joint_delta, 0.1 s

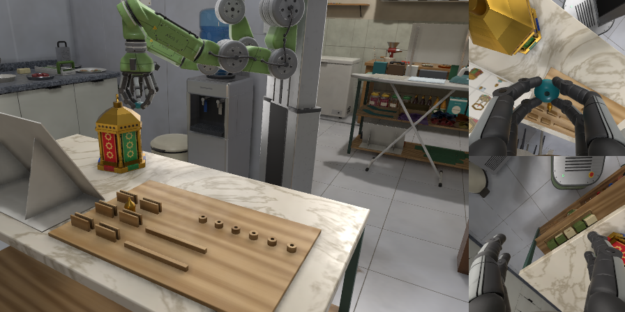R joints 13 -25 82 59 110 160 6, 451 -284 1000, 0 0 -100, 0 100 0, 126, tips 18 -74 147, 18 74 147, -18 74 147, -18 -74 147. L joints -4 -1 86 33 104 165 83, 534 165 1073, 0 1 -100, -90 44 0, 14, tips 19 15 146, 18 -15 146, -18 -15 145, -18 15 145. Torso joints 772. Base. Camera 729 1246 1315, -40 -84 -35, -91 42 3

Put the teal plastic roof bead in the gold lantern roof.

R500500500500500500500500i500500500 L443586472442504502553486t499490496i501514495m501513496r501487494 B500500500
